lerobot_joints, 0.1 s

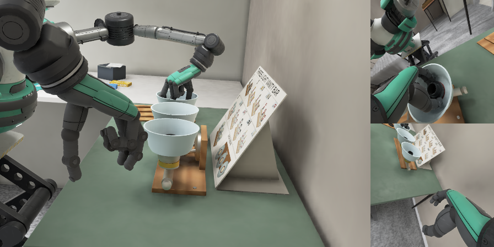R joints 111 100 -73 104 116 -83 -35, 424 -441 232, 1 -1 -100, 74 67 0, 62, tips 14 8 124, 23 85 125, 6 85 126, -10 40 66, -22 39 60. L joints 120 44 -110 72 129 -113 -135, 503 278 128, 0 -1 -100, 97 26 0, 43, tips 20 -16 124, 23 -75 125, 5 -73 125, -10 -43 56, -22 -42 51. Torso joints 157. Base. Camera 534 -945 457, 0 95 -30, 100 2 6
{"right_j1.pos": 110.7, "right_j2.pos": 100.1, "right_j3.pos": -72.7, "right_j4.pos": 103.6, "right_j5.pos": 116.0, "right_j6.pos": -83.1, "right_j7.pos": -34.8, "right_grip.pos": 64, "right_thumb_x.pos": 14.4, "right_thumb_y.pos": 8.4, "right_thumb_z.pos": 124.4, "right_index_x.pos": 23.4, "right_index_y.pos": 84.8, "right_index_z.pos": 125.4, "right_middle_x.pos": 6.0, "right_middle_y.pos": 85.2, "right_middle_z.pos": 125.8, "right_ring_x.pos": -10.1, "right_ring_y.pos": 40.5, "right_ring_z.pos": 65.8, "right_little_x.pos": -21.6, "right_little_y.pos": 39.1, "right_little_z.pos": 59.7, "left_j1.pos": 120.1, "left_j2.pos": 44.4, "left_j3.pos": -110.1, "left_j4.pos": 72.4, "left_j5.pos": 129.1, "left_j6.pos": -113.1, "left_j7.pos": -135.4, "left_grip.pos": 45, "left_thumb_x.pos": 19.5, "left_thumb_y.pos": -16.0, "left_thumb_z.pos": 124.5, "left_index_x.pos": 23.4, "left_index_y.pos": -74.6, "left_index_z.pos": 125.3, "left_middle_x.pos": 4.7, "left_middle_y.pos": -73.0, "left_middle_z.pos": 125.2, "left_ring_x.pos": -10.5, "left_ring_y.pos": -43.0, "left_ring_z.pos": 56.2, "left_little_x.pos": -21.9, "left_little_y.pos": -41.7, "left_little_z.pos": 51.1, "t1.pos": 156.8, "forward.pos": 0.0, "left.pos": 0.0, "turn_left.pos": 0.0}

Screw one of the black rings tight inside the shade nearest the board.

{"right_j1.pos": 110.9, "right_j2.pos": 100.1, "right_j3.pos": -72.4, "right_j4.pos": 104.0, "right_j5.pos": 115.9, "right_j6.pos": -83.4, "right_j7.pos": -34.3, "right_grip.pos": 64, "right_thumb_x.pos": 14.5, "right_thumb_y.pos": 8.5, "right_thumb_z.pos": 124.4, "right_index_x.pos": 23.4, "right_index_y.pos": 85.0, "right_index_z.pos": 125.3, "right_middle_x.pos": 6.0, "right_middle_y.pos": 85.4, "right_middle_z.pos": 125.8, "right_ring_x.pos": -10.2, "right_ring_y.pos": 40.8, "right_ring_z.pos": 65.2, "right_little_x.pos": -20.6, "right_little_y.pos": 39.4, "right_little_z.pos": 59.9, "left_j1.pos": 123.4, "left_j2.pos": 42.1, "left_j3.pos": -115.0, "left_j4.pos": 73.4, "left_j5.pos": 127.1, "left_j6.pos": -114.9, "left_j7.pos": -146.2, "left_grip.pos": 28, "left_thumb_x.pos": 13.5, "left_thumb_y.pos": -41.2, "left_thumb_z.pos": 118.5, "left_index_x.pos": 22.9, "left_index_y.pos": -62.2, "left_index_z.pos": 122.7, "left_middle_x.pos": 5.5, "left_middle_y.pos": -62.6, "left_middle_z.pos": 121.3, "left_ring_x.pos": -10.3, "left_ring_y.pos": -42.8, "left_ring_z.pos": 56.1, "left_little_x.pos": -21.3, "left_little_y.pos": -41.2, "left_little_z.pos": 51.4, "t1.pos": 155.8, "forward.pos": 0.0, "left.pos": 0.0, "turn_left.pos": 0.0}
